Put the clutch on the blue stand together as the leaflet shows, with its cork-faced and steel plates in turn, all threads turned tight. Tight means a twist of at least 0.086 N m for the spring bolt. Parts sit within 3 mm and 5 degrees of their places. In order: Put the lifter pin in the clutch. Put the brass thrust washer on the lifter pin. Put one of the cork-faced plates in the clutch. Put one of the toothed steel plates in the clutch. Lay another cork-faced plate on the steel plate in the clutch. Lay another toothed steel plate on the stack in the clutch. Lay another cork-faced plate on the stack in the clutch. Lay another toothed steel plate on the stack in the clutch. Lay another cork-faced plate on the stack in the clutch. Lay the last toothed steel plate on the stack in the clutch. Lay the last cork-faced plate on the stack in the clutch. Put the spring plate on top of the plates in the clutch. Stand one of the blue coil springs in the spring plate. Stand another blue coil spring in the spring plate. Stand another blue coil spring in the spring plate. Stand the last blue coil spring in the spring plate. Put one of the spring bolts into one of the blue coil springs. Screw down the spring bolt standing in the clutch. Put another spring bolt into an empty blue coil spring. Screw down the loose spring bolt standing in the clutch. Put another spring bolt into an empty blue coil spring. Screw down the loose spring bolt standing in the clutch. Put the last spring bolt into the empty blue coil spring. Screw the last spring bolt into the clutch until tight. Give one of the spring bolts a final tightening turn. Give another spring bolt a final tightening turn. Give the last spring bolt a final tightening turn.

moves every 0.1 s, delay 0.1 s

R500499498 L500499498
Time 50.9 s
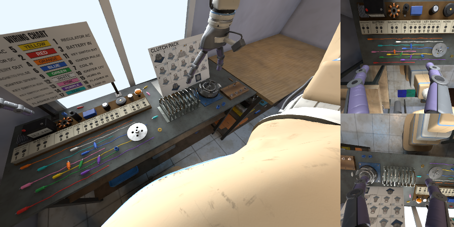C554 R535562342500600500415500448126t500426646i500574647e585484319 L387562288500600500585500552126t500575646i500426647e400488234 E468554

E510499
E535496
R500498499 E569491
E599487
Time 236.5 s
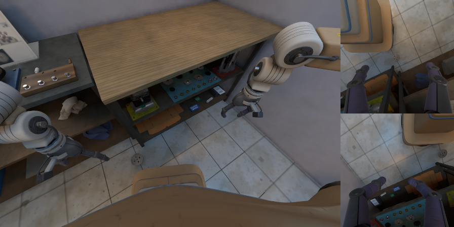C557 R574609319500600500400500497050t500466646i500533647e619528295 L424613270501599487401500489126t500575646i500426647e386506271 E494557

R500520499500500500500e500521503 L500524497498500500500e500525506
R500521499e500523504 L500525497498500500500e500527507
R500522499e500524504 L500526497498500500500e499528507
R500521499e500523504 L500525497498500499500e500527506
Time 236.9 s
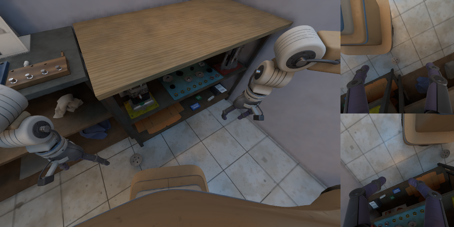C557 R575609316500600500400500497050t500466646i500533647e619527294 L424615266501599483401500489126t500575646i500426647e386507271 E494557

R500519499e500521504 L501523497498500499500e499525506
R500517499e500519504 L500521497498500500500e500524506
R500519499e500521504 L500523497498500500500e500527507
R500520499e500522504 L500523497498500500500e500526507
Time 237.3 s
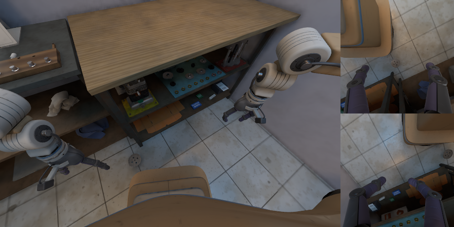C557 R575609313500600500400500497050t500466646i500533647e620527292 L424616262502598480401500489126t500575646i500426647e386509271 E494557

R500521499499500500500e499522505 L500525496497500500500e500528508
R500521499e500522505 L501526496497500500500e500529508
R500522499e500524505 L501527496497500499500e500530508
R500522499e500524505 L500527496497500499500e500529508
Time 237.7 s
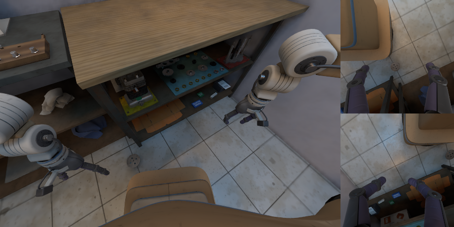C557 R575609310500600499400500497050t500466646i500533647e621527291 L425618258502597476401500489126t500575646i500426647e386511271 E494557

R500519500e500521504 L500523497497500500500e499527507
R500519499e500521504 L501523496497500500500e499528508
R500517499e500520504 L501521496498500500500e499525507
R499517499e500519504 L500521496498500500500e500524507
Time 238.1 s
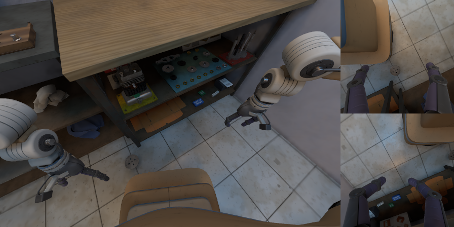C557 R576609307500600499400500497050t500466646i500533647e622526289 L425619253503596472401500489126t500575646i500426647e386514271 E494557

R500518499e500520504 L500522495497500500500e500525507
R500520499e500522505 L500525495497500499500e500528507
R500521499e500523505 L500526495497500499500e500530507
R500521499e500523505 L501526495496500500500e499531509
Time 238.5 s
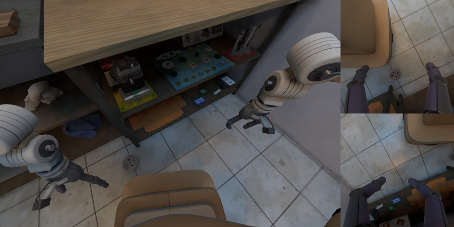C557 R576607303500600499400500497050t500466646i500533647e623526287 L426620248504595468401500489126t500575646i500426647e386516271 E494557

R500520500e501522505 L501524495496500500500e499531509
R500519500501500500500e501522505 L500524495497500500500e499530508
R500517499e501522505 L500522495497500500500e499528507
R500513500e501518504 L501517496498500499500e499522505
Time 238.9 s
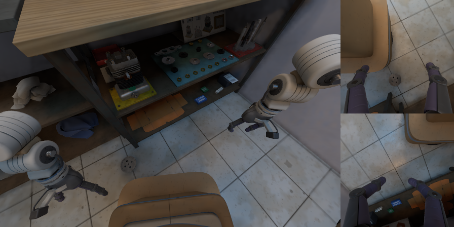C557 R576606299500600500400500497050t500466646i500533647e624524284 L426621242504593462401500489126t500575646i500426647e386517270 E494557

R500509500e500513503 L501513497498500499500e499516504
R500504500e499506502 L500507498e499509503
Re499503501 Le501503501
hold
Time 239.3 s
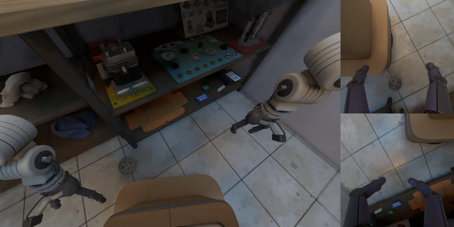C557 R577603297500600500400500497050t500466646i500533647e625521282 L427619238505592460401500489126t500575646i500426647e386516268 E494557

hold
L500500499
hold
L500503501501500500500e499506501
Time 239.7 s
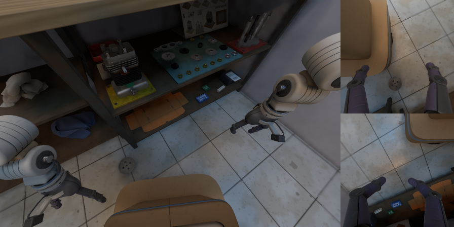C557 R576604297500600500400500497050t500466646i500533647e625522283 L427620239504592460401500489126t500575646i500426647e386516269 E494557

L501512506504501500500e497520501
L501523513508502500500e494533500
L501535520512503500500e494543499
L501543524514504500500e495551496
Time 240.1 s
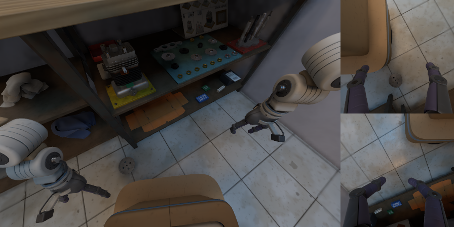C557 R576604297500600500400500497050t500466646i500533647e625522283 L427630244504595469400501492126t500575646i500426647e383528269 E494557

R499498499501500500500 L502545525515505500500e495551492
R500499499 L502546526516505500500e495551487
L502547526517504500500e497545485
L502547526517504500500e498541482
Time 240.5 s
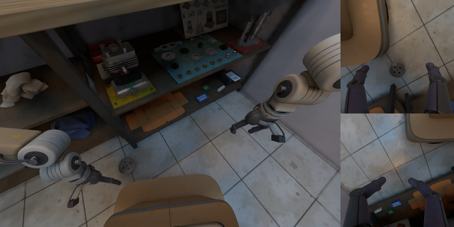C557 R577604297500600501400500497050t500466646i500533647e625522282 L428650256502599490400502499126t500575646i500426647e382549264 E494557

L502545526517504500500e499536482
L501547526517504500500
L501547527517505499500
L501544526517505499500
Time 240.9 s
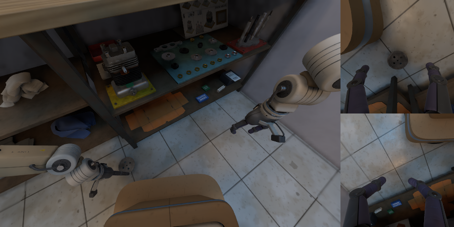C557 R577604297500600501400500497050t500466646i500533647e625522282 L429670267502599511400502506126t500575646i500426647e384563258 E494557

L501542525516504500500e510531485
L501538523515504500500e514530487
L501530519512503499500e513525488
L501519513509502499500e510519489
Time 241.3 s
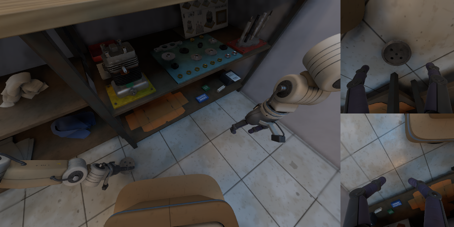C557 R577604297500600501400500497050t500466646i500533647e625522283 L429687277503595530401500512126t500575646i500426647e389575253 E494557

L501508506
hold
hold
hold
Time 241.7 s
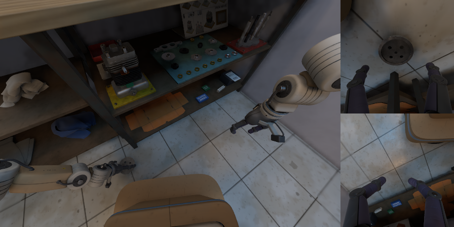C557 R577604297500600501400500497050t500466646i500533647e625522283 L429689279504594533401500512126t500575646i500426647e390578251 E494557

hold
hold
L501499501
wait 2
L500508500
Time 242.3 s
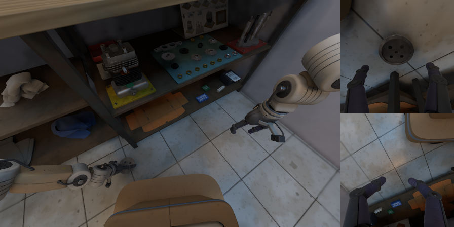C557 R577604297500600501400500497050t500466646i500533647e625522283 L430690279504594533401500512126t500575646i500426647e390578251 E494557

L501517500
L501521500
L501521499
L501517499
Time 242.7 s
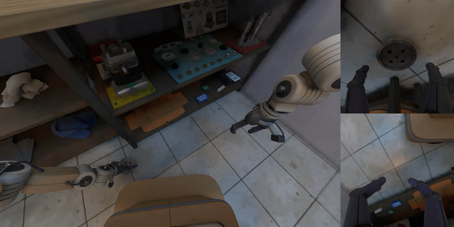C557 R576604297500600501400500497050t500466646i500533647e625522283 L430698279504594533401500513126t500575646i500426647e396584250 E494557

L500513500
L500511500
L500510500
hold
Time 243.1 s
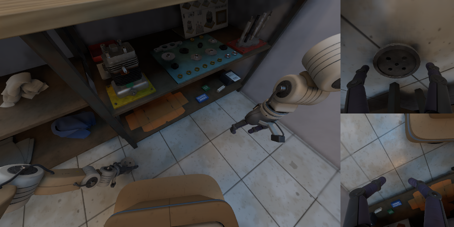C557 R576604297500600501400500497050t500466646i500533647e625522283 L430704279504594533401500513126t500575646i500426647e400587249 E494557

hold
L500499500501500500500
Lt500494500i500506500
Lt500488500i500512500
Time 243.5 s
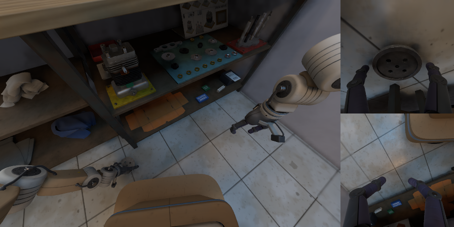C557 R576604297500600501400500497050t500466646i500533647e625522283 L430705279504594534401500512126t500573647i500428647e401588249 E494557

Li500512500
Lt500491499i500511499
Lt500493500i500510500
Lt500494500i500499500
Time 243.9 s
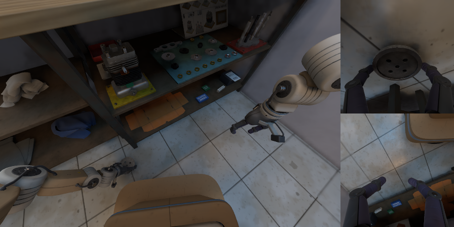C557 R576604297500600501400500497050t500466646i500533647e625522283 L430705279504594534401500512105t500562646i500440646e401588249 E494557

Lt500496502i500515502
Lt500485503i500532500
Lt500476502i500547496
Lt500473502i500543496
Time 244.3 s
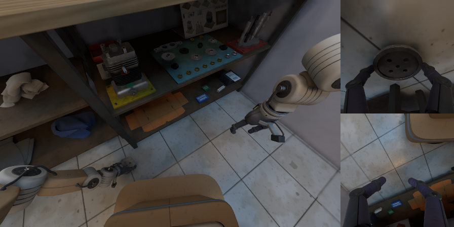C557 R576604297500600501400500497050t500466646i500533647e625522283 L430705279504594534401500512101t500562647i500444647e401588249 E494557

Lt500468499i500545494
Li500544494
hold
Lt500470500i500545494
L500498499
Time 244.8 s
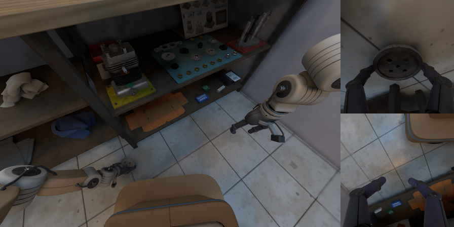C557 R576604297500600501400500497050t500466646i500533647e625522283 L430705279504594534401500512100t500561646i500444647e401588249 E494557

L500495499
L500492500
L500491501
L500490501
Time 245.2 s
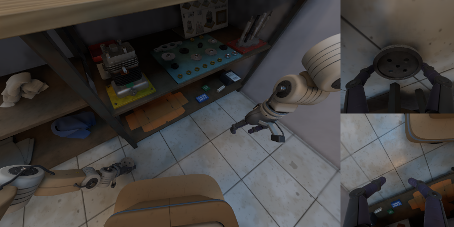C557 R576604297500600501400500497050t500466646i500533647e625522283 L430703279504594534401499512100t500561647i500444647e399586249 E494557

L500487500
L500484499
L500481500e489489506
L500479500
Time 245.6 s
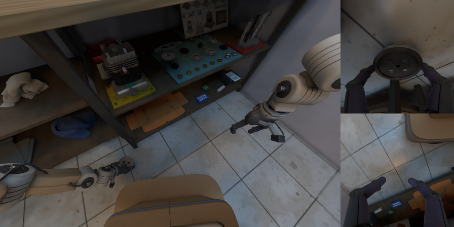C557 R577604297500600501400500497050t500466646i500533647e625522283 L430696279504594534401499512100t500561647i500444647e394582250 E494557

L500479500
L500482500
L500489500
hold
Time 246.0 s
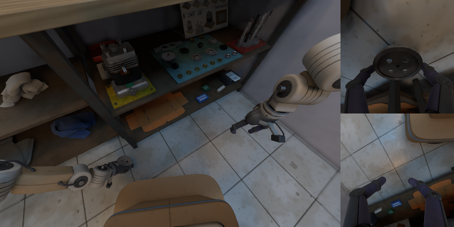C557 R577604297500600501400500497050t500466646i500533647e625522283 L430690279504594534401499512100t500561647i500444647e390578251 E494557

hold
hold
L500488496498499500500
L499476491496498500500
L497466487494497500500
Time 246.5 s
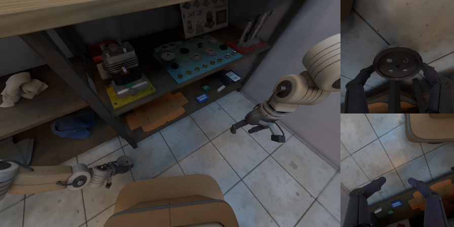C557 R577604297500600501400500497050t500466646i500533647e625522283 L430686278503595532401500511100t500561647i500444647e387575251 E494557

L496461485493497500500e482477501
L497457484492497501500e484475503
L497457484492497501500e487477504
L497457483491497500500e490478506
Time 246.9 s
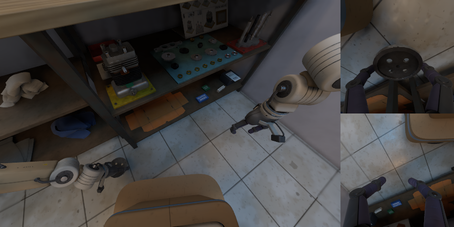C557 R577604297500600501400500497050t500466646i500533647e625522283 L429670272502597523400500507100t500561647i500444647e379565251 E494557

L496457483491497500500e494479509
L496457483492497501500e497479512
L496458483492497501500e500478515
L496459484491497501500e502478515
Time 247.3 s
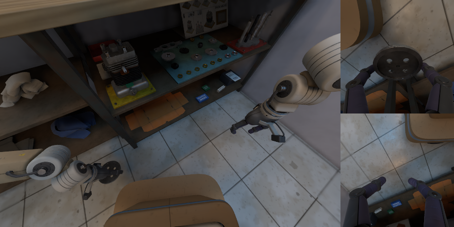C557 R577604297500600501400500497050t500466646i500533647e625522283 L427652264502599512400501503100t500561647i500444647e376555254 E494557

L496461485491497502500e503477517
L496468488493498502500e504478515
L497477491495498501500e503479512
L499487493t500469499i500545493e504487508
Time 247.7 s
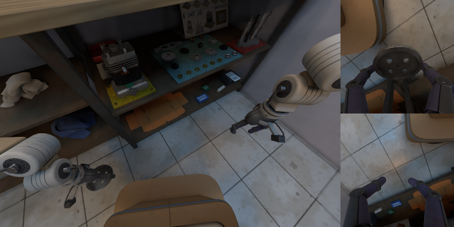C557 R577604297500600501400500497050t500466646i500533647e625522283 L426638258500600502400500499063t500545648i500465647e377546259 E494557

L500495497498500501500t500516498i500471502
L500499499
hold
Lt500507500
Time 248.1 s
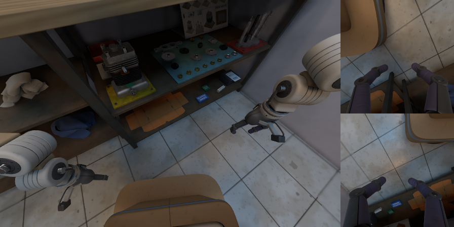C557 R577604297500600501400500497050t500466646i500533647e625522283 L425636257500600500400500499077t500550646i500456647e377545260 E494557

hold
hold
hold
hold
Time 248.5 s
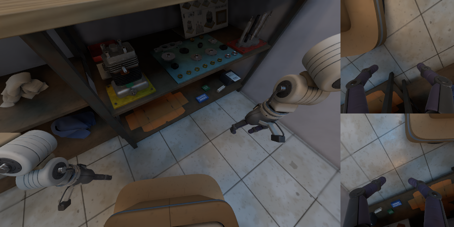C557 R577604297500600501400500497050t500466646i500533647e625522283 L425636257500600500400500499089t500554646i500448647e377545260 E494557

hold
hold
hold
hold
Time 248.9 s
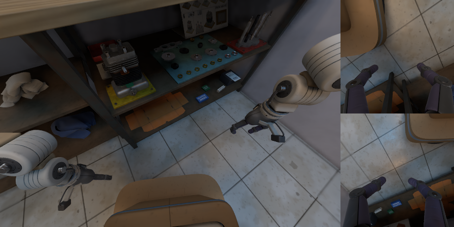C557 R577604297500600501400500497050t500466646i500533647e625522283 L425636257500600500400500499089t500554646i500448646e377545260 E494557

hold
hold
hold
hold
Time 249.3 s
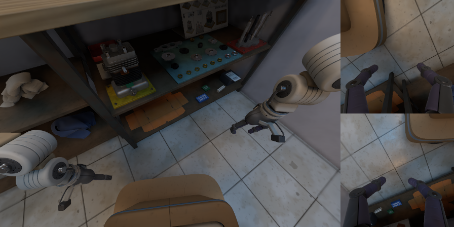C557 R577604297500600501400500497050t500466646i500533647e625522283 L425636257500600500400500499089t500554646i500448646e377545260 E494557

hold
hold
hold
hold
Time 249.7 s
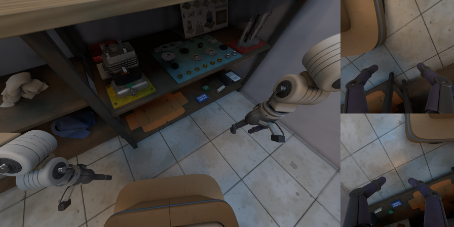C557 R577604297500600501400500497050t500466646i500533647e625522283 L425636257500600500400500499089t500554646i500448646e377545260 E494557

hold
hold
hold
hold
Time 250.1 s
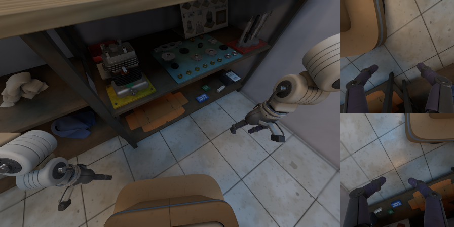C557 R577604297500600501400500497050t500466646i500533647e625522283 L425636257500600500400500499089t500554646i500448646e377545260 E494557

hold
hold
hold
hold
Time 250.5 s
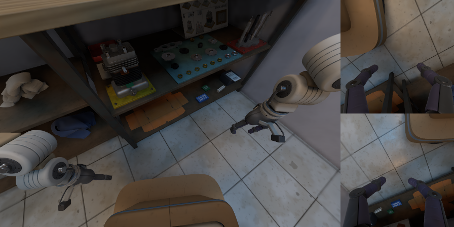C557 R577604297500600501400500497050t500466646i500533647e625522283 L425636257500600500400500499089t500554646i500448646e377545260 E494557

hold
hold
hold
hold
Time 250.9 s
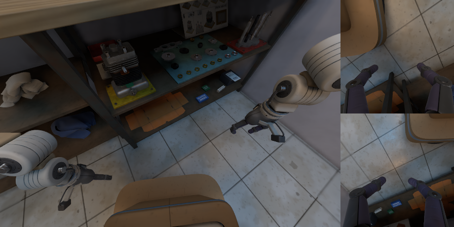C557 R577604297500600501400500497050t500466646i500533647e625522283 L425636257500600500400500499089t500554646i500448646e377545260 E494557

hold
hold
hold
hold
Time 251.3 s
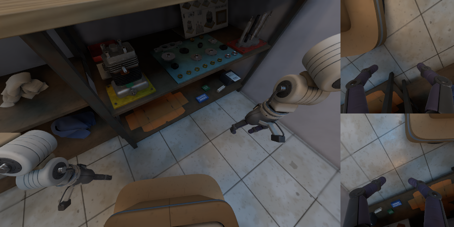C557 R577604297500600501400500497050t500466646i500533647e625522283 L425636257500600500400500499089t500554646i500448646e377545260 E494557

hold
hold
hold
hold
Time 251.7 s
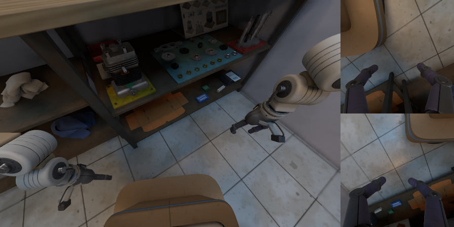C557 R577604297500600501400500497050t500466646i500533647e625522283 L425636257500600500400500499089t500554646i500448646e377545260 E494557

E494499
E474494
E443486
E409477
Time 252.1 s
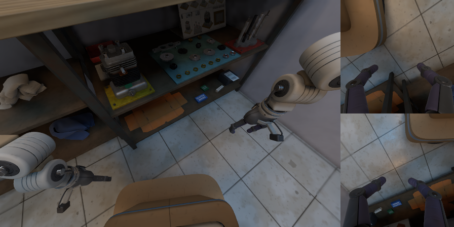C556 R573604301500600501400500492050t500466646i500533647e622522289 L424636253500600500400500493089t500554646i500448646e376545253 E491557

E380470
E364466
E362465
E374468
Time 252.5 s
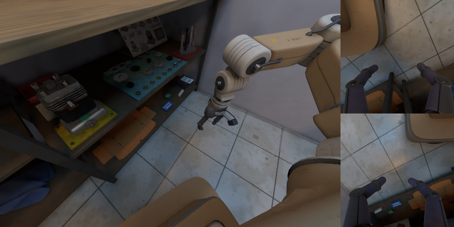C549 R532606324500600501416500445050t500466646i500533647e581525337 L425638210500600499416500446089t500554646i500448646e382548188 E463549

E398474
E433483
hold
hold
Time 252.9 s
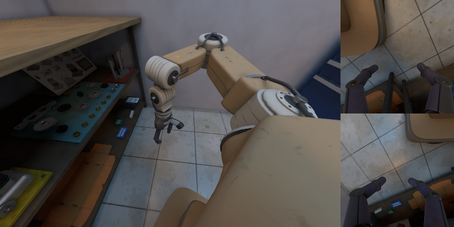C543 R492609326500600501446500416050t500466646i500533647e531527358 L440640179500600499445500417089t500554646i500448646e410550141 E439543

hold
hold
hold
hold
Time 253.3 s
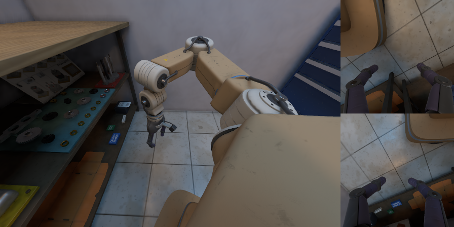C542 R489609326500600501448500414050t500466646i500533647e528527358 L441640177500600499447500415089t500554646i500448646e413550138 E437543

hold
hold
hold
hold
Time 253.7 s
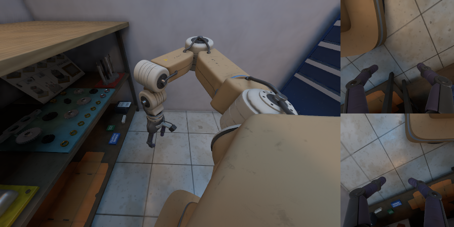C542 R489609326500600501448500414050t500466646i500533647e528527358 L441640177500600499447500415089t500554646i500448646e413550138 E437543

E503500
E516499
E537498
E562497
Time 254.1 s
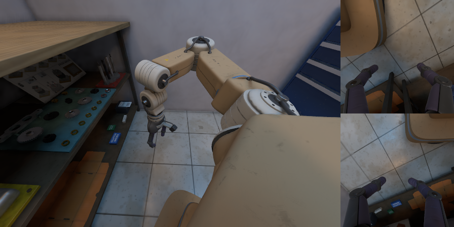C542 R492609326500600501445500416050t500466646i500533647e532527357 L439640179500600499444500417089t500554646i500448646e410550141 E439543

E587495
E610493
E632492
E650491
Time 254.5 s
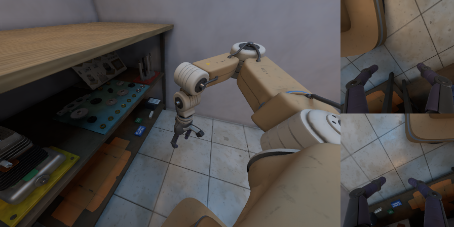C541 R529609323500600501418500443050t500466646i500533647e577527337 L425641206500600499417500444089t500554646i500448646e384550182 E461542

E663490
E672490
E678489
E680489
